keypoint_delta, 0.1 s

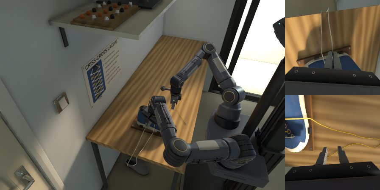R 224 930 968, 0 100 5, 20 -5 98, 30. L 36 898 766, -23 97 12, -78 -25 57, 3. Base. Camera 1047, 0 65 76, 100 0 0

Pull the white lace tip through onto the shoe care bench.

R488497515497497478483502504 L537480503480492502491498504 B500500500
